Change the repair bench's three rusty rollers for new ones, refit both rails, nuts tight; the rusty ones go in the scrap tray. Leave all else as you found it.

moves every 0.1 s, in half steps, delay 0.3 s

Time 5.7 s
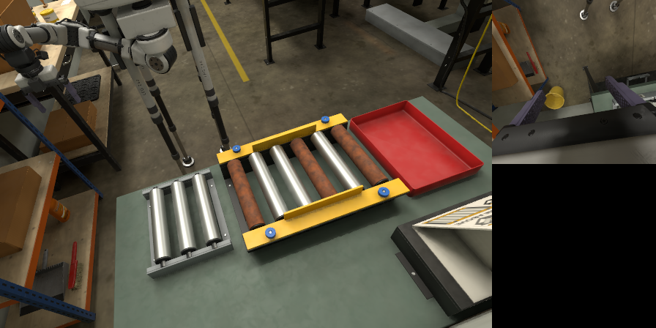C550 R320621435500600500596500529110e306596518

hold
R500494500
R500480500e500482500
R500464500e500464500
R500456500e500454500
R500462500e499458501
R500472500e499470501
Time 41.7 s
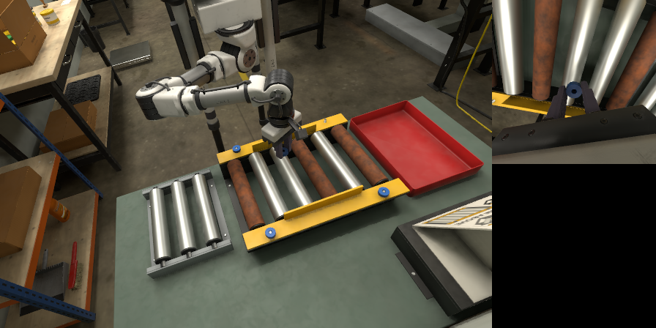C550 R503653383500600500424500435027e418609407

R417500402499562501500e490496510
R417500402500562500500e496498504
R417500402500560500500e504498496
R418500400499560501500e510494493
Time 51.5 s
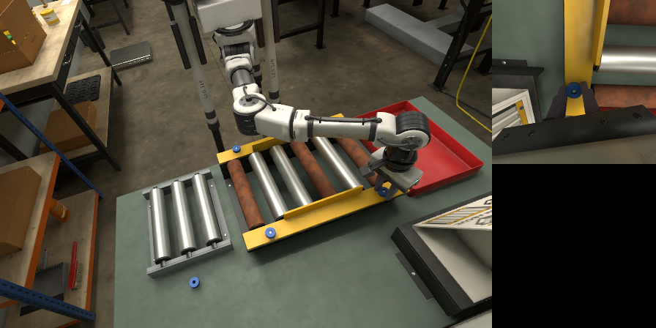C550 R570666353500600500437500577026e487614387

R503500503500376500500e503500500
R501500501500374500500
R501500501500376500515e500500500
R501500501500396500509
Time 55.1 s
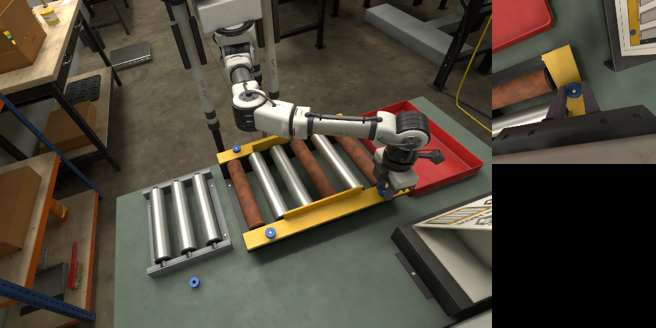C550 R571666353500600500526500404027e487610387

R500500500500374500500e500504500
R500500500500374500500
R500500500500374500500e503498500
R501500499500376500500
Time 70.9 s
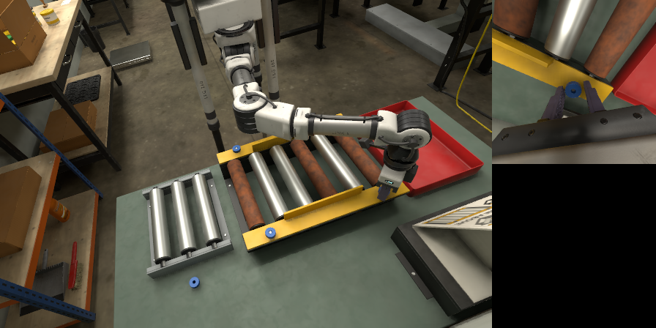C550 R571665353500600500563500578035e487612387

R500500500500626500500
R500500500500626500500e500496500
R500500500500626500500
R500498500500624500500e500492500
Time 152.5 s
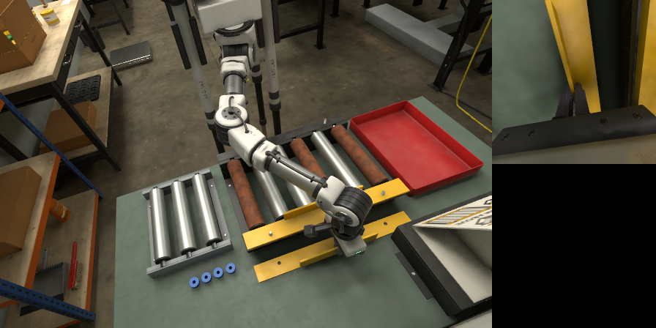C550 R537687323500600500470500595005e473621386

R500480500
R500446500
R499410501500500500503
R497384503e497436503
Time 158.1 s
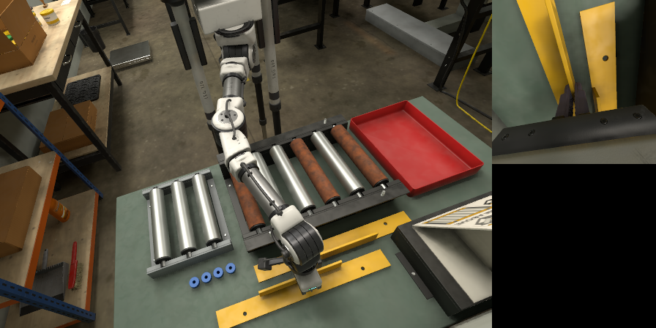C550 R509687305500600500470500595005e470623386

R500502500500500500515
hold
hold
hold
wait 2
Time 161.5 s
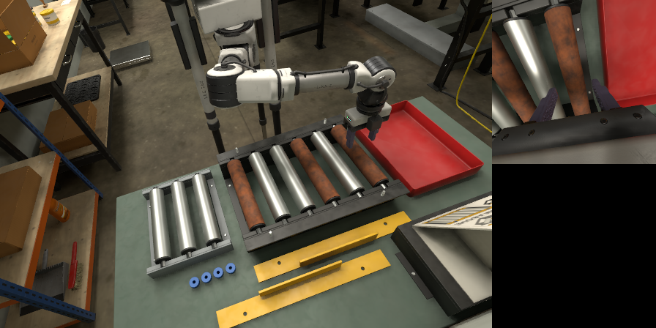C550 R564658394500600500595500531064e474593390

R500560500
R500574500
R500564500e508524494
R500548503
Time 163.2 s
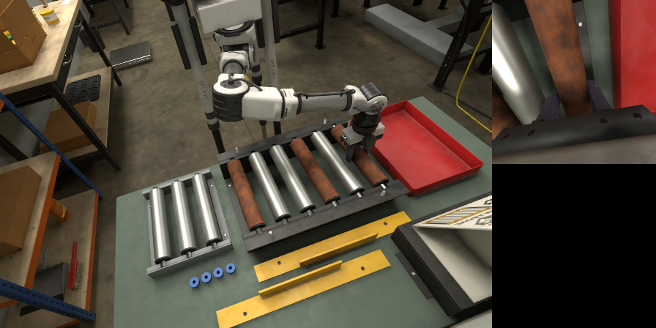C550 R564676394500600500595500531047e476601387

R501480501
R501458501
R507426501
R517410505e512456511
R551422519e550462512
R587450533e588482512
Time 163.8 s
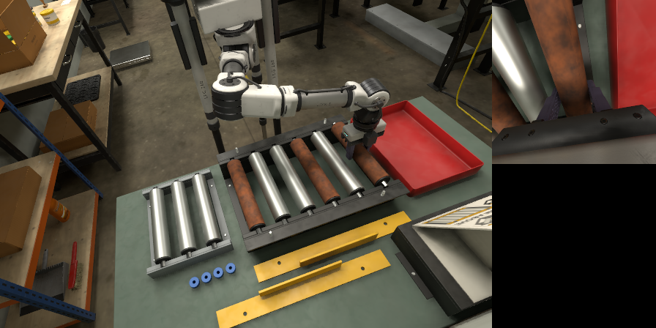C550 R565671394500600500595500531047e475600388

R611476543e612498516
R614492542e617504523
R613496544e615508530
R613496544e613508538
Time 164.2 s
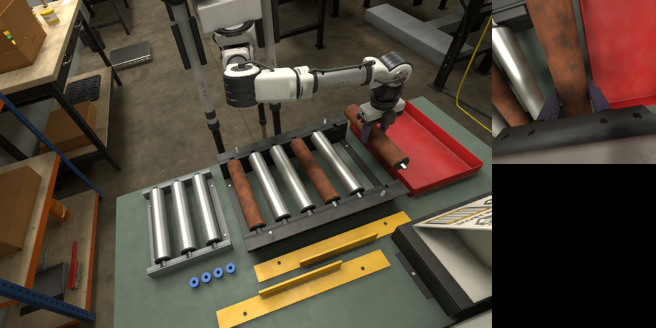C550 R577657399500600500595500531047e485594390

R613496544e616512547
R614498542499500499500e613516555
R611506543e609520562
R606518540e602528567
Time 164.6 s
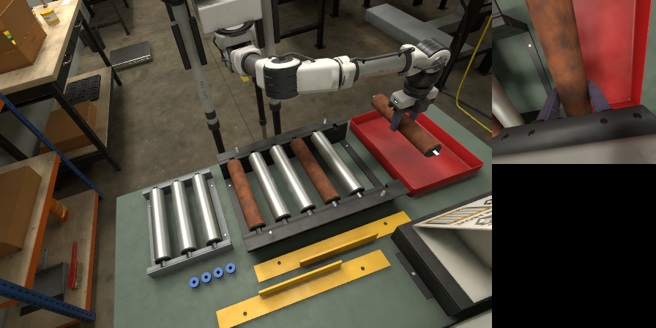C550 R601657408500600501595500531047e509596396

R586536532499500499500e579532559
R560554521
R531558511
R511550503
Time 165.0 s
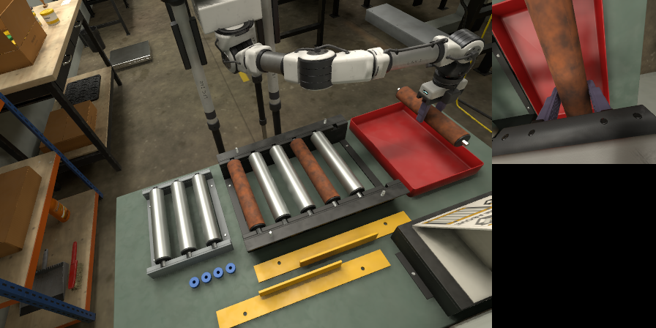C550 R624660416500600501595500531047e531600408

R501528499
hold
hold
hold
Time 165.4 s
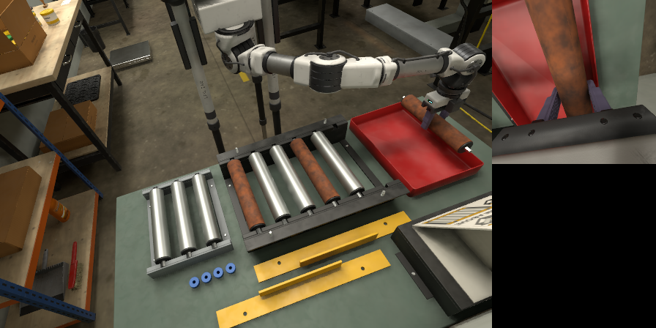C550 R630672418500600500595500530047e540608414

hold
R500526500
R500556500e503526500
R499570501e503530500
R500554500e504526501
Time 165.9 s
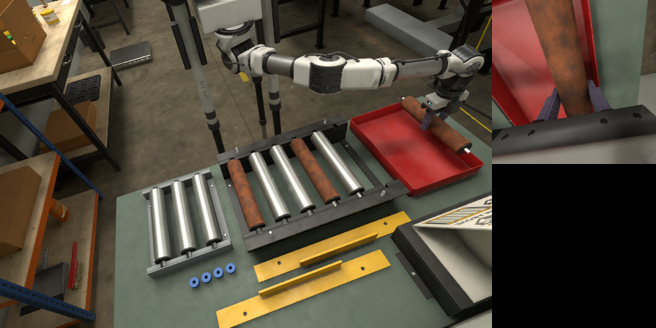C550 R630672418500600500595500530047e539609414

R499538501e500520500
R500524500e501510501
R500510500e501504501
hold
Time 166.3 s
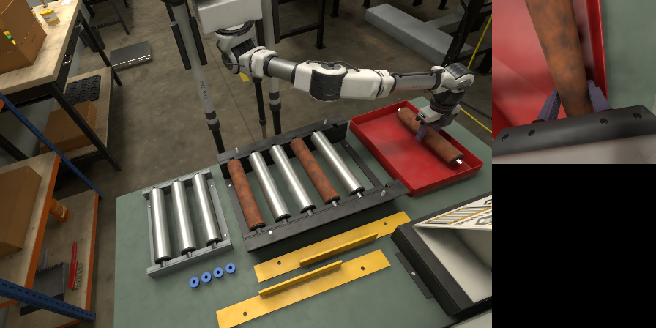C550 R630686418500600500595500531047e540615414

hold
hold
R500496500
hold
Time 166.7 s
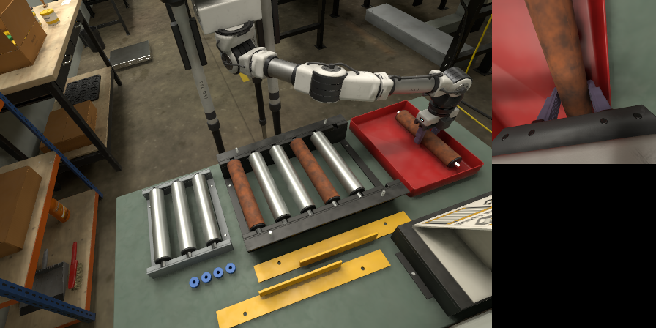C550 R630688418500600500595500530047e541616414

hold
hold
R500500500500500500515
R500500500500500500509
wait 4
R500498500
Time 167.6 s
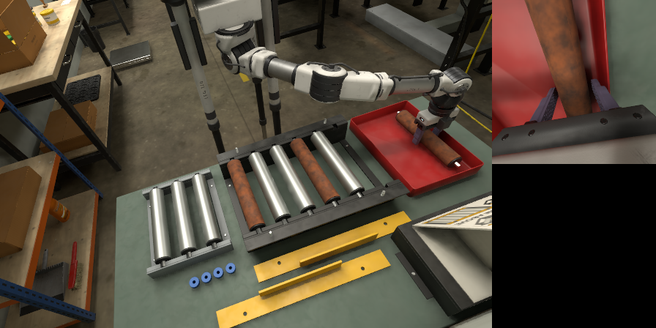C550 R630688418500600500595500531062e541616414

R500474500
R497440500500500500508
R494406497
R489386495e484438493
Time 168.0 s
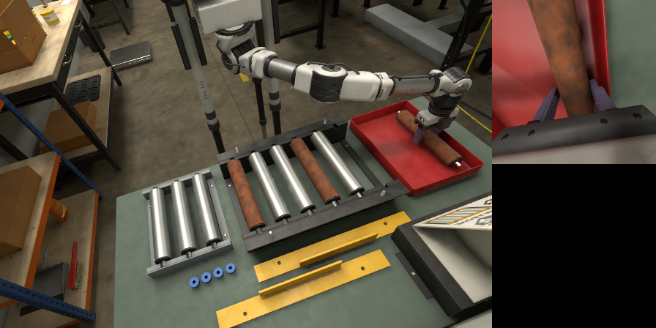C550 R630688418500600500595500531056e541616414

R463392487e463434475
R430410475e432440452
R402444464e406454436
R387474459e392466433
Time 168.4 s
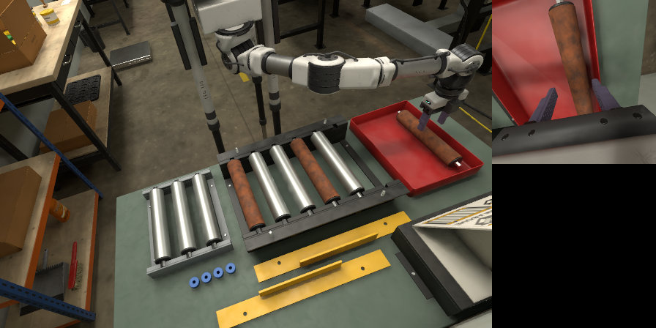C550 R626665417500600500595500531064e536604411

R379494456e385476438
R377500458e380482446
R376500456e379484456
R376502456e379488465
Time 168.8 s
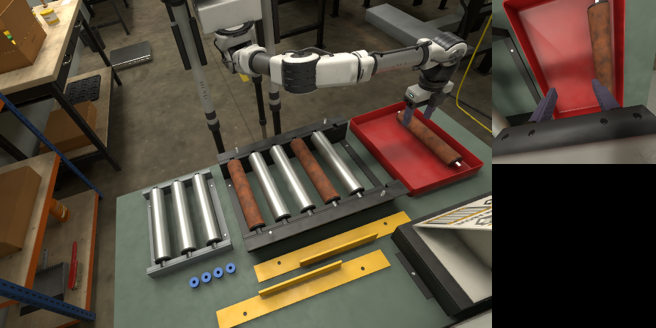C550 R604658409501600499595500531064e514596398

R379502456e378488475
R379502456e378492483
R377502458e375496492
R377500458e376498500
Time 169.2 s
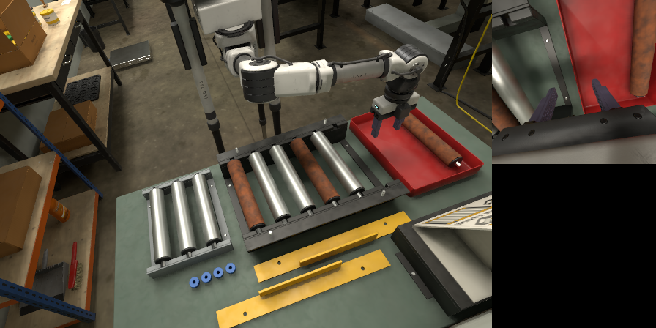C550 R582658402501600499595500531064e495593392

R379502456e379498509
R382500456e380502516
R389502460e392504521
R402502464e407502525
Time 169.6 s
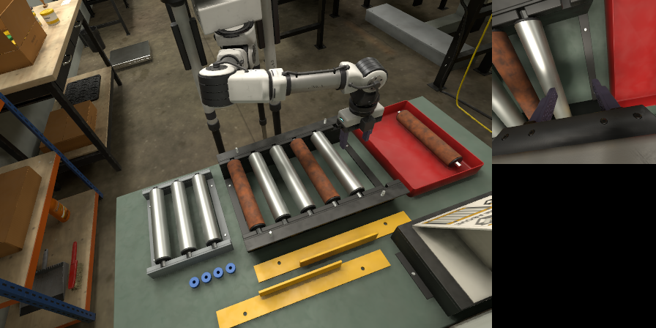C550 R557658393500600499595500531064e470592390

R420500471e427500524
R439500477e444500521
R463500487
hold
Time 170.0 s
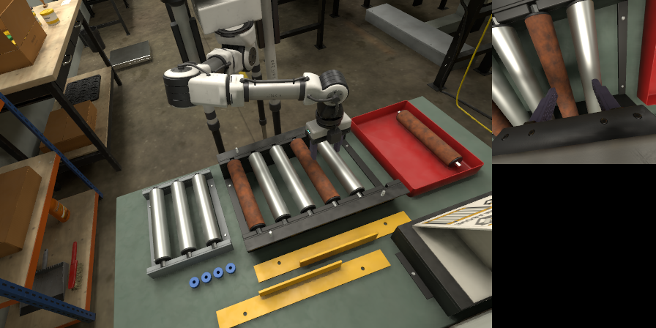C550 R535658385500600500595500531064e447592394

hold
hold
R500530500
R500560500
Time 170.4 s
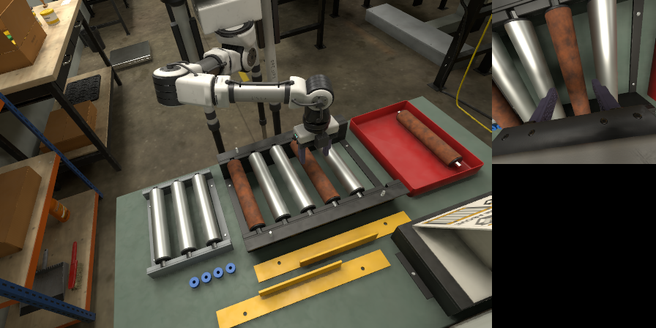C550 R528658383500600500595500531064e439593398

R500574500501500499500
R500566500e500530492
R500548500
R501532501
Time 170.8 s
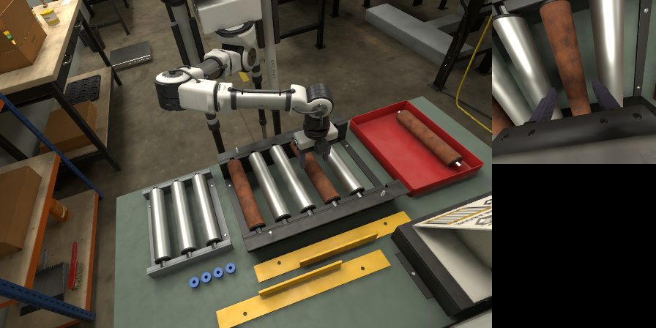C550 R528666382500600500595500531064e439596396

R500518500
R500508500
R499502499
R500500500500500500466
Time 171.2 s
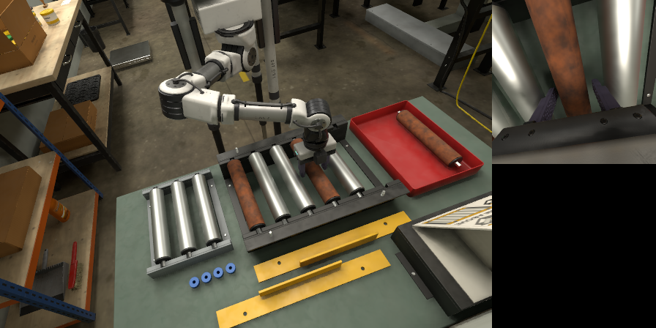C550 R528675383500600500595500531064e440601395

hold
R500500500
hold
hold
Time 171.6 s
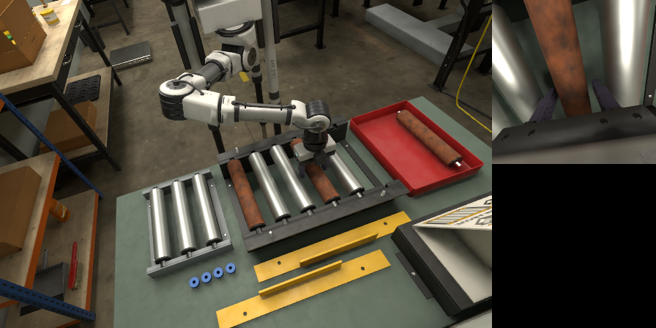C550 R528676383500600500595500531064e440602395

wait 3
R500478500
R501452501
R507416501e500454511
R519396507
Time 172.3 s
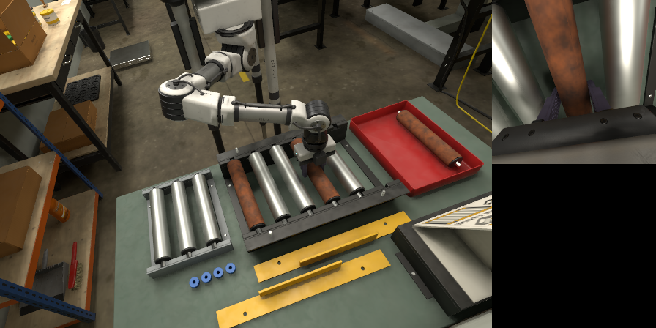C550 R528676382500600500595500531047e440602395

R558418520
R600456537e593478475
R624486544e620486470
R627494546e627492477
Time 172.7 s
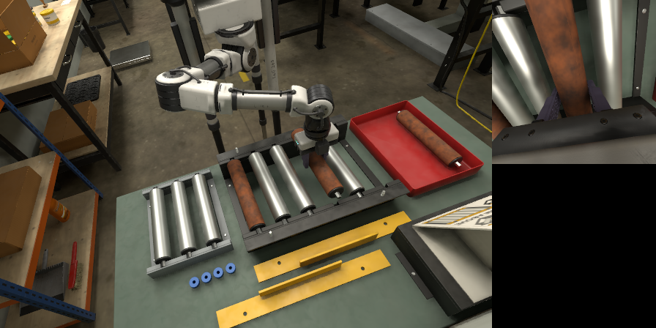C550 R529661383500600501595500530047e440594396

R624496546e627498486
R624496546499500499500e627502494
R626496545e627504503
R627496546e628508511
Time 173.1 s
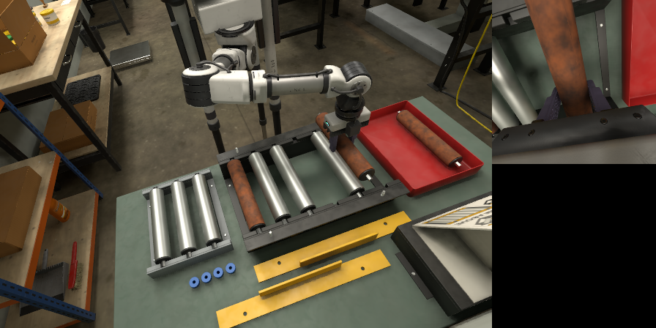C550 R556656392500600501595500530047e469591390

R627496546e626510521
R627498546e625512531
R626504545e625516539
R618514544e620524545
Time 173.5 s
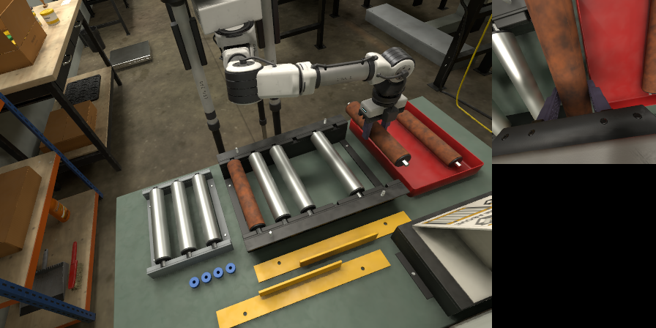C550 R579656401500600500595500530047e489592391

R598536536e596532541
R571558524e570540531
R538564512e543538516
R516556504e518532504
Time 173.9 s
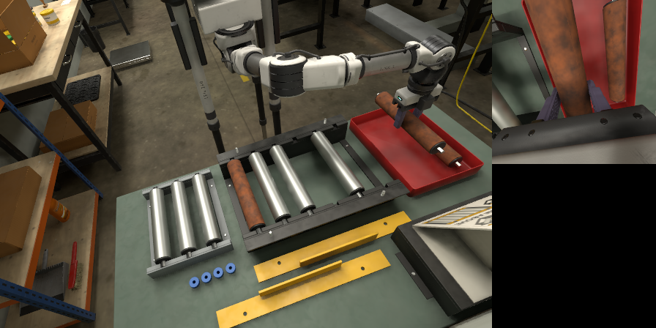C550 R605658410500600501595500530047e515596399

R503532500e504518498
R499510499e499502499
hold
hold
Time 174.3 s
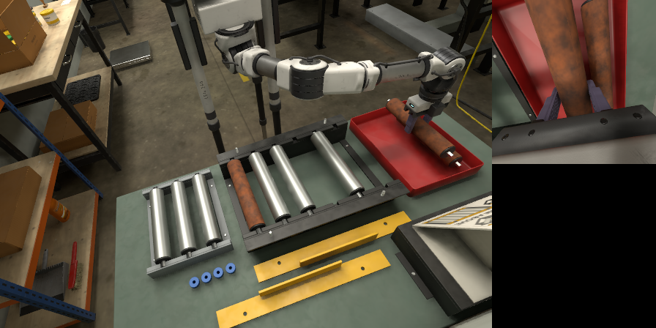C550 R615671414500600500595500530047e525605403

hold
hold
R500526500
R500556500
R499568501
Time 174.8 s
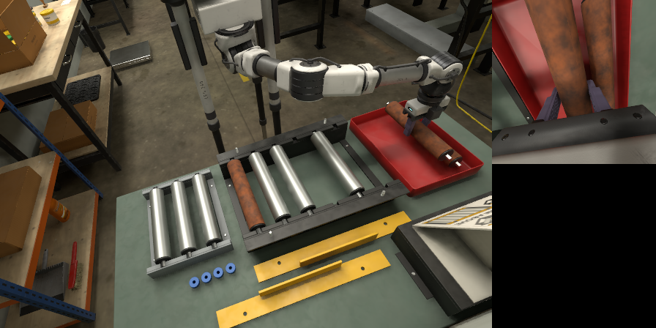C550 R615672414500600500595499530047e525604403

R500556500e506526500
R499538501e503518500
R500524500e504510501
R500510500
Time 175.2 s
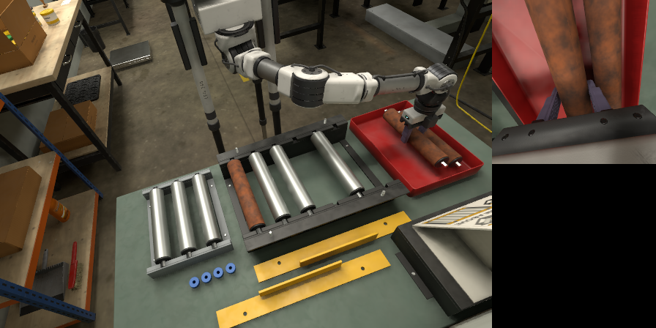C550 R615682414500600500595500530047e526610402

hold
R499498501
hold
R499502501500500500514
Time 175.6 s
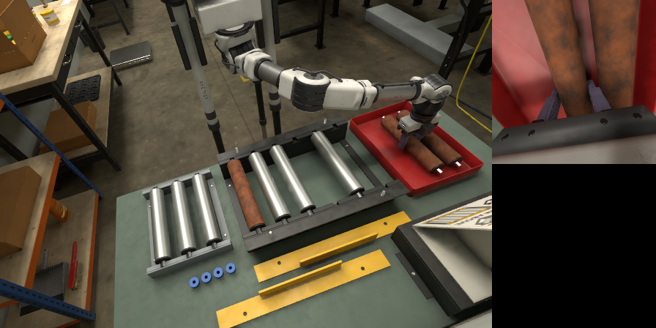C550 R615688414500600500595500530047e527613402

R500502500499500501509
hold
R500502500500500500500
hold
hold
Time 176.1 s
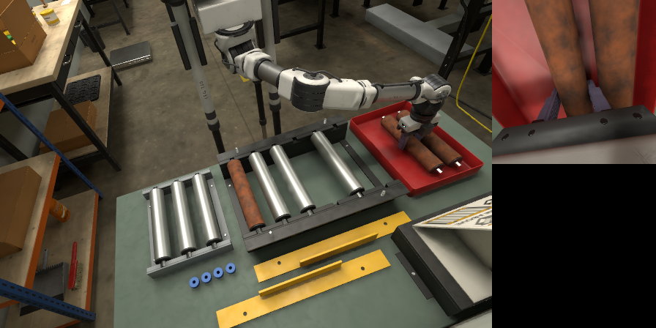C550 R615688414500600500595500530053e527613403

R500494500
R500464500
R499428499500500500508
R494398497e487446499
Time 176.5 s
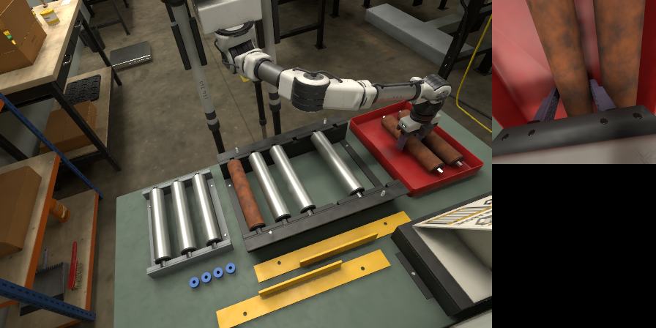C550 R615689414500600500595500530056e527613402

R484384493e480434498
R453394483e450434483
R422418472
R396454462
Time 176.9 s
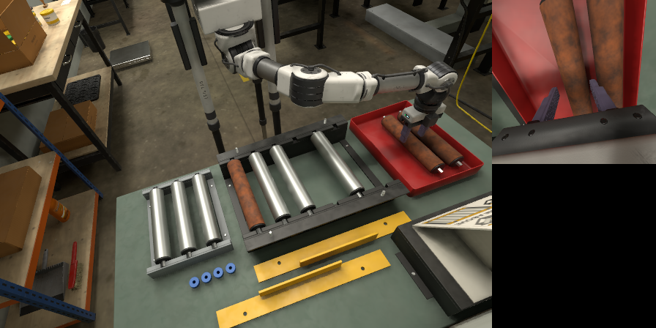C550 R614676413500600500595500530063e525607402

R383480458e386476458
R377496458e377480463
R374500458e378486472
R374502458e375490480
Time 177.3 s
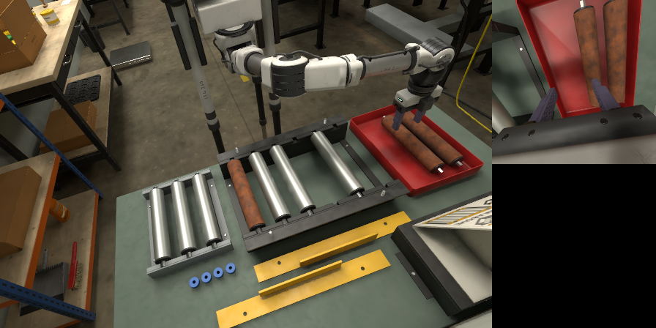C550 R600658408501600500595499531064e510596396

R376502456e377492490
R377500458e377494499
R376502456e376498506
R377502455e379500514
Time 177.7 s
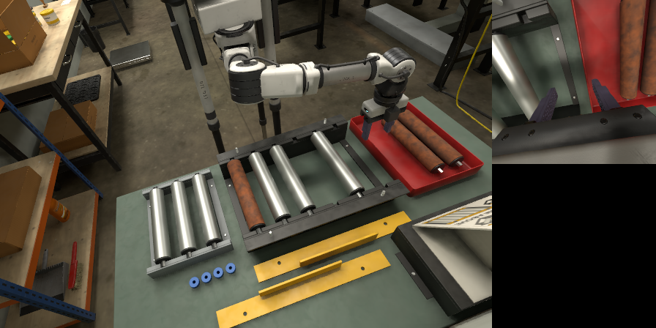C550 R574658400501600500595499531064e485592390

R379502456e382502523
R377502458e382504531
R377500458e386508538
R377500458e394508545
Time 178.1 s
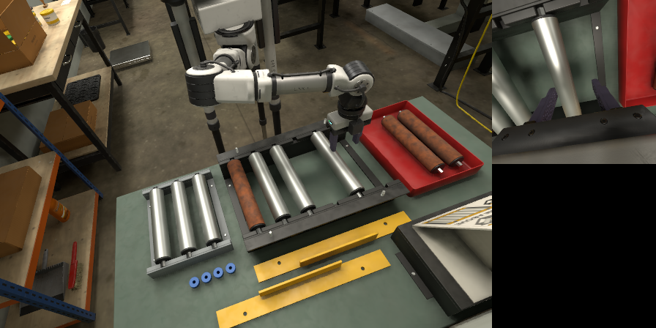C550 R549658391501600500595500531064e459591392

R379500456e398508552
R379500456e405508556
R379500456e415510557
R380500458e422512559
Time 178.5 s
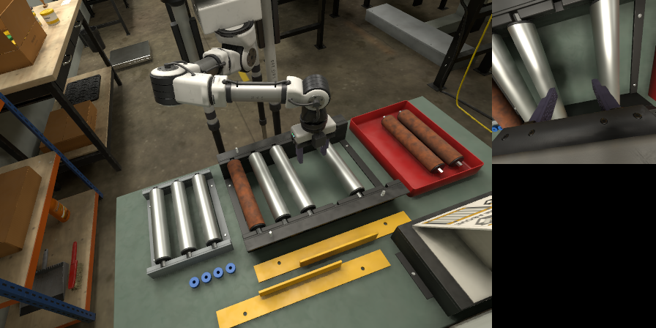C550 R523658382500600500595500531064e435593400

R382500459500500500500e429514560
R390500462e442510555
R403500466e457508545
R424502472e467510535
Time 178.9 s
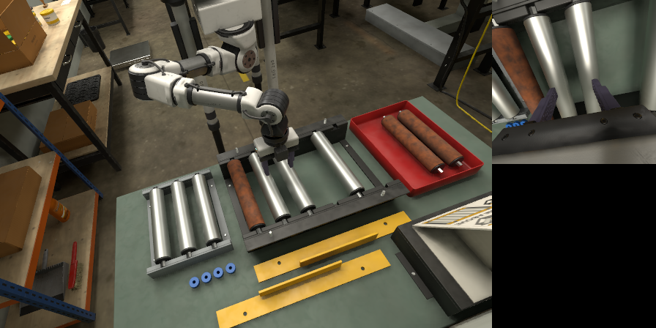C550 R498658373500600500595500531064e416595412

R443502479e481504523
R467500488e490500513
Re496502504
hold
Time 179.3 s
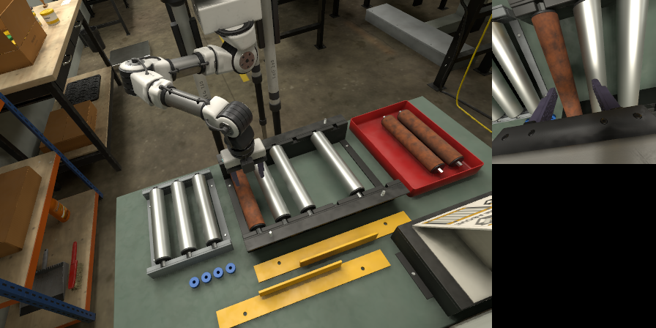C550 R477658366501600500595499531064e406597422

hold
R500532500
R500562500
R503574500e500528492
